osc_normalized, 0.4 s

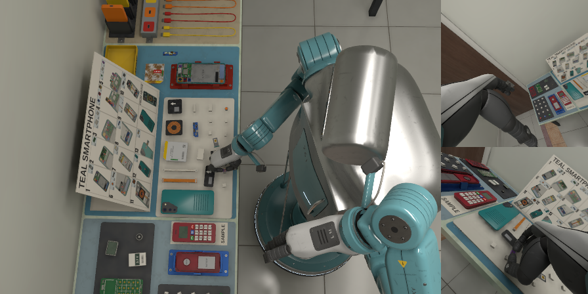R 330 -134 851, 1 12 -99, 99 -13 0, 2, tips 18 34 106, 18 57 108, 7 44 64. L 256 198 1483, 0 0 -100, -100 0 0, 96, tips 15 12 123, 21 -106 124, 4 -106 125. Base. Camera 387 268 2296, -4 -32 -95, -97 24 -4

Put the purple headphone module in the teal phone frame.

[0.023, -0.147, 0.079, 0.000, 0.000, -0.015, 1.00, 0.000, 0.000, 0.000, 0.000, 0.000, 0.000, 0.000, 0.000, 0.000, 0.000, 0.000, 0.000, 0.000, 0.000, 0.000, -1.00, 0.000, 0.000, 0.000, 0.000, 0.000, 0.000, 0.000, 0.000, 0.000, 0.000, 0.000, 0.000]
